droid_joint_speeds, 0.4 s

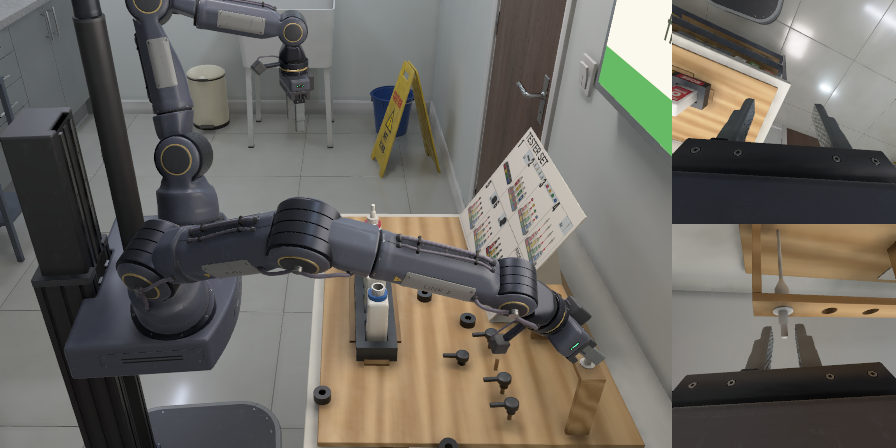R joints 24 54 15 48 -11 32 -29, 771 -395 181, 71 9 -69, -13 99 0, 25. L joints -9 -8 -15 109 -22 78 12, 320 328 295, 0 0 -100, -23 97 0, 67. Torso joints 539. Base. Camera 292 -1119 907, 7 84 -53, 100 -9 0

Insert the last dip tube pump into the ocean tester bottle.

[0.02, 0.05, 0.01, 0.01, 0.01, -0.04, -0.02, 1.00, 0.00, 0.00, 0.00, 0.00, 0.00, 0.00, 0.00, 0.39, 0.000, 0.000, 0.000, 0.000]
